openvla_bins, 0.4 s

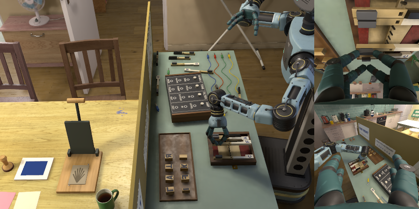R 407 -365 1540, -46 83 -31, -84 -30 45, 112, tips 19 -66 131, 19 66 131, -19 66 131, -19 -66 131. L 291 179 1546, 7 96 26, 100 -5 -7, 26, tips 19 20 131, 19 -22 131, -19 -7 127, -19 8 127. Base. Camera 1264, -4 -74 -67

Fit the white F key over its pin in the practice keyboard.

128 128 128 128 128 128 255 128 128 128 128 128 128 128 128 128 128 128 128 128 134 133 127 128 128 25 128 128 128 128 128 128 128 128 128 128 128 128 128 128 128
